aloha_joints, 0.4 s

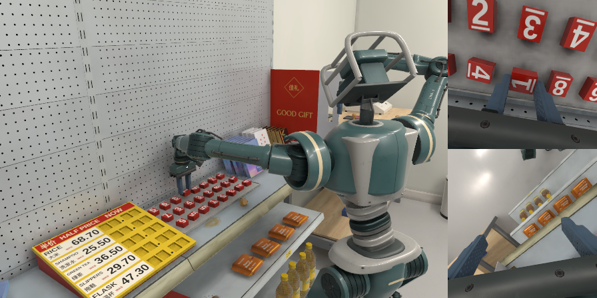R joints -17 136 49 106 139 -96 46, 348 -231 1262, 0 0 -100, 0 100 0, 110. L joints 103 54 -120 64 -74 76 -145, 539 458 962, 1 0 -100, -48 88 -1, 35. Torso joints 426. Base. Camera -777 798 1561, 89 -35 -30, -38 -92 -4
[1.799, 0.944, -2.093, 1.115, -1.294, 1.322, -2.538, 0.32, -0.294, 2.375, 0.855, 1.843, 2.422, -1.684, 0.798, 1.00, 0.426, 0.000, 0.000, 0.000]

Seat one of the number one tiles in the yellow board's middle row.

[1.982, 1.238, -2.096, 1.337, -1.393, 1.423, -2.319, 0.22, -0.294, 2.374, 0.854, 1.843, 2.421, -1.684, 0.797, 1.00, 0.426, 0.000, 0.000, 0.000]
